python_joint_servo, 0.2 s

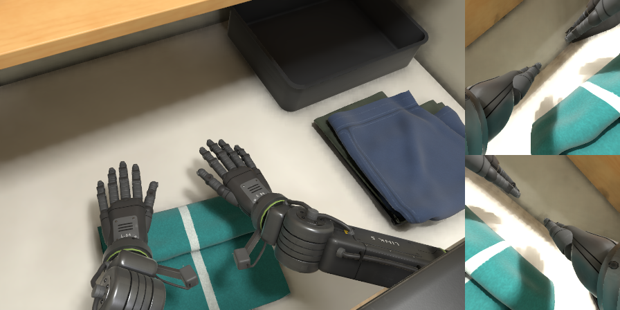R joints -8 16 -48 110 -45 -55 66, 396 -28 61, 39 7 -92, 92 -1 39, 25, tips 46 87 63, 23 121 81, 3 129 85, -15 122 82, -33 103 72. L joints -14 29 -29 114 -11 -31 37, 417 119 61, 36 -17 -92, -89 24 -39, 25, tips 47 -87 62, 23 -121 81, 3 -129 85, -14 -121 82, -33 -103 71. Torso joints 840. Base. Camera 129 202 737, 41 -36 -84, -49 -86 13
right.servo_j([-0.138, 0.283, -0.834, 1.923, -0.787, -0.960, 1.160])
right.gripper.move(0.025)
right.move_thumb(0.046, 0.087, 0.063)
right.move_index(0.023, 0.121, 0.081)
right.move_middle(0.003, 0.129, 0.085)
right.move_ring(-0.015, 0.122, 0.082)
right.move_little(-0.033, 0.103, 0.072)
left.servo_j([-0.236, 0.499, -0.499, 1.988, -0.187, -0.547, 0.647])
left.gripper.move(0.025)
left.move_thumb(0.047, -0.087, 0.062)
left.move_index(0.023, -0.121, 0.081)
left.move_middle(0.003, -0.129, 0.085)
left.move_ring(-0.014, -0.121, 0.082)
left.move_little(-0.033, -0.103, 0.071)
torso.move(0.840)
base.move(0.000, 0.000, 0.000)

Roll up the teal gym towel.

right.servo_j([-0.183, 0.302, -0.841, 1.993, -0.788, -0.984, 1.151])
right.move_thumb(0.047, 0.087, 0.063)
left.servo_j([-0.293, 0.537, -0.479, 2.060, -0.172, -0.566, 0.658])
left.move_thumb(0.046, -0.087, 0.062)
